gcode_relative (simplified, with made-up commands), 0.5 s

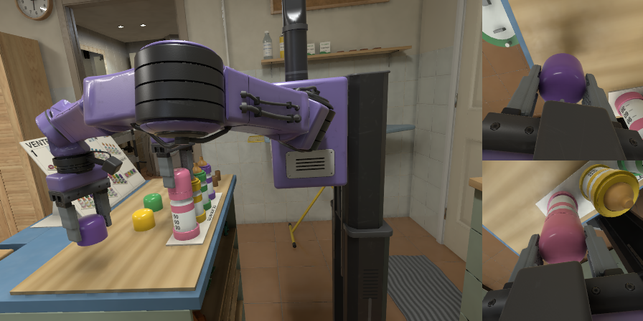R 354 167 161, 0 0 -100, -41 -91 0, 56. L 507 298 107, 0 -1 -100, -39 -92 0, 57. Base. Camera 137 784 344, 10 -97 -23, -99 -8 -8

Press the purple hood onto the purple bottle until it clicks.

T1 G91 G1 X0.0 Y0.0 Z0.0 A0.0 B0.0 C0.0 S46.3
T2 G91 G1 X-5.8 Y-16.2 Z66.1 A0.1 B-0.2 C3.8 S46.8
